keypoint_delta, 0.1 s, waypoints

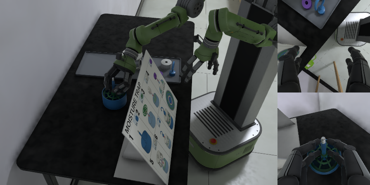R -102 747 801, -44 58 -69, -84 0 54, 15, tips 18 -15 147, 18 16 147, -18 16 147, -18 -16 147. L 254 709 861, -13 99 4, 88 9 46, 126, tips 18 74 147, 18 -74 147, -18 -74 147, -18 74 147. Base. Camera 823, 0 69 72, 100 -1 0

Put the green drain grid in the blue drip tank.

R500499500504501498496501503t500497500i500503500m500496498r500504498 L500500500
